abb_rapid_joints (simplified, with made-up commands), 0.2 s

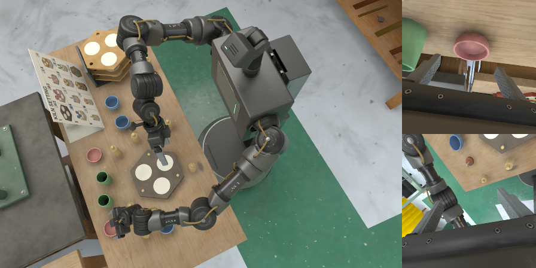R joints 116 2 -85 93 -60 24 33, 447 141 400, -3 52 -85, -30 -82 -49, 100. L joints 64 24 -56 53 -47 -35 80, 791 276 71, 61 -5 -79, 10 100 1, 100. Torso joints 750. Base. Camera 420 487 1495, -11 -31 -94, -93 37 -2
T_ROB_R: MoveAbsJ [116.4,2.0,-85.1,92.9,-60.0,23.6,32.8], v10, fine, tool0;
T_ROB_R: g_MoveTo 100.0;
T_ROB_L: MoveAbsJ [63.6,24.3,-56.2,52.6,-46.5,-34.6,80.0], v10, fine, tool0;
T_ROB_L: g_MoveTo 100.0;
Set_torso [749.7];
Set_base [0.0,0.0,0.0];

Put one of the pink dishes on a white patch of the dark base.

T_ROB_R: MoveAbsJ [112.7,2.9,-84.5,89.8,-58.3,19.6,37.7], v200, fine, tool0;
T_ROB_L: MoveAbsJ [63.6,23.8,-56.4,51.2,-45.4,-34.1,79.3], v30, fine, tool0;
